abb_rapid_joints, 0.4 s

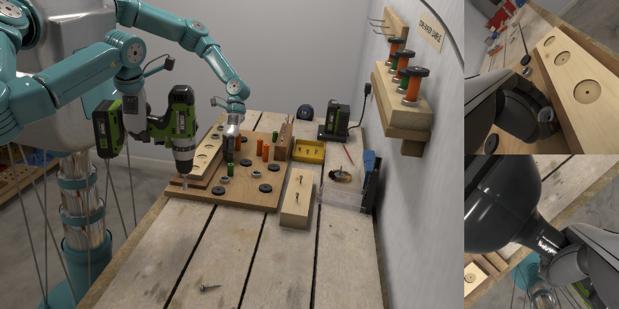R joints 55 57 -50 129 84 -99 148, 346 -182 257, -8 73 -68, 7 -67 -74, 0, tips 15 58 109, 21 44 88, 5 37 78. L joints 68 40 -100 74 118 -39 -70, 465 174 41, 0 0 -100, -14 99 0, 25, tips 15 -28 124, 22 -67 125, 4 -68 125. Torso joints 445. Base. Camera 748 -1034 648, -20 88 -44, 97 24 3
T_ROB_R: MoveAbsJ [54.6,56.8,-49.8,128.5,84.5,-98.8,147.8], vmax, fine, tool0;
T_ROB_R: g_MoveTo 0.0;
T_ROB_R: Set_thumb [14.6,58.5,108.8];
T_ROB_R: Set_index [20.9,44.3,87.9];
T_ROB_R: Set_middle [4.9,37.1,78.4];
T_ROB_L: MoveAbsJ [68.3,39.6,-100.2,74.2,117.9,-38.9,-69.7], vmax, fine, tool0;
T_ROB_L: g_MoveTo 24.9;
T_ROB_L: Set_thumb [15.0,-27.6,123.9];
T_ROB_L: Set_index [21.6,-67.2,125.2];
T_ROB_L: Set_middle [4.3,-67.8,125.2];
Set_torso [445.0];
Set_base [0.0,0.0,0.0];

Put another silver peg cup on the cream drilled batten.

T_ROB_R: MoveAbsJ [55.3,56.8,-49.9,129.6,83.7,-99.7,148.8], vmax, fine, tool0;
T_ROB_R: Set_thumb [20.3,89.9,80.5];
T_ROB_R: Set_index [19.1,32.6,74.8];
T_ROB_R: Set_middle [5.7,34.9,68.7];
T_ROB_L: MoveAbsJ [75.7,48.3,-105.8,90.9,112.8,-35.8,-59.1], vmax, fine, tool0;
T_ROB_L: g_MoveTo 9.8;
T_ROB_L: Set_thumb [16.1,-42.1,120.0];
T_ROB_L: Set_index [20.3,-56.4,122.4];
T_ROB_L: Set_middle [4.4,-60.6,123.3];
Set_torso [445.9];
Set_base [0.0,0.1,0.0];
